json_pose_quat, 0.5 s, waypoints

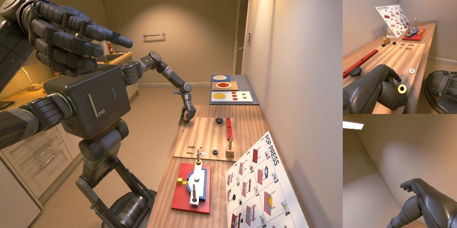R 490 -270 686, 85 35 -39, 45 -88 19, 96, tips 15 -12 123, 21 106 124, 4 106 125, -13 107 122, -28 104 102. L 198 481 40, -20 -38 -91, -89 46 0, 25, tips 15 -19 124, 15 -74 126, 6 -43 74, -10 -40 66, -22 -39 60. Base. Camera 693 -460 716, -47 73 -50, 87 49 -10
{"right": {"position": [0.490, -0.270, 0.686], "rotation": [0.051, -0.798, -0.244, -0.549], "gripper": 0.096, "thumb": [0.015, -0.012, 0.123], "index": [0.021, 0.106, 0.124], "middle": [0.004, 0.106, 0.125], "ring": [-0.013, 0.107, 0.122], "little": [-0.028, 0.104, 0.102]}, "left": {"position": [0.198, 0.481, 0.040], "rotation": [0.187, 0.506, -0.834, 0.111], "gripper": 0.025, "thumb": [0.015, -0.019, 0.124], "index": [0.015, -0.074, 0.126], "middle": [0.006, -0.043, 0.074], "ring": [-0.010, -0.040, 0.066], "little": [-0.022, -0.039, 0.060]}, "base": [0.000, 0.000, 0.000]}

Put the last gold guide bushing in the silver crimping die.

{"right": {"position": [0.489, -0.270, 0.686]}, "left": {"position": [0.198, 0.480, 0.036], "rotation": [0.184, 0.509, -0.834, 0.113], "gripper": 0.019, "thumb": [0.015, -0.024, 0.124], "index": [0.015, -0.067, 0.126], "ring": [-0.010, -0.039, 0.065], "little": [-0.021, -0.039, 0.060]}}
